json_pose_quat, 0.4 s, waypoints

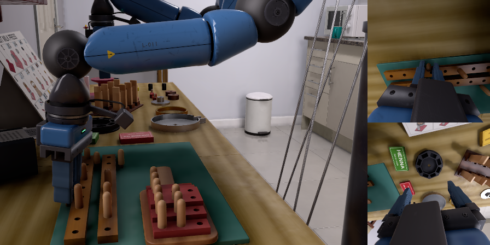R 582 -261 166, 0 0 -100, 0 -100 0, 94. L 647 237 36, 9 -2 -100, -29 -96 0, 22. Base. Camera 569 869 316, -18 -95 -26, -98 18 0
{"right": {"position": [0.582, -0.261, 0.166], "rotation": [0.000, 1.000, 0.000, 0.000], "gripper": 0.094}, "left": {"position": [0.647, 0.237, 0.036], "rotation": [0.005, 0.988, -0.149, 0.045], "gripper": 0.022}, "base": [0.000, 0.000, 0.000]}

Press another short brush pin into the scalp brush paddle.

{"left": {"position": [0.648, 0.237, 0.037], "gripper": 0.000}}
